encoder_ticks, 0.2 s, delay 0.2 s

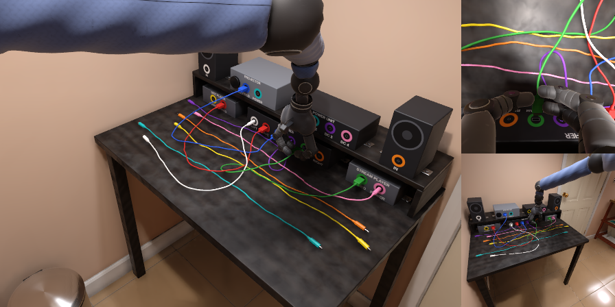R joints 59 84 -88 67 -56 8 39, 537 -969 49, 10 -1 -100, 79 61 7, 9, tips 0 -18 159, 15 8 160, -15 18 161. Torso joints 828. Base. Camera -411 -650 775, 80 -10 -60, -12 -99 1
2720,3001,1049,2813,1406,2141,2488,9,0,-18,159,15,8,160,-15,18,161,828,0,0,2048

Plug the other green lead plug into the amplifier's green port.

2714,2994,1041,2807,1423,2138,2490,0,0,-5,152,15,-2,154,-15,6,155,829,0,0,2048
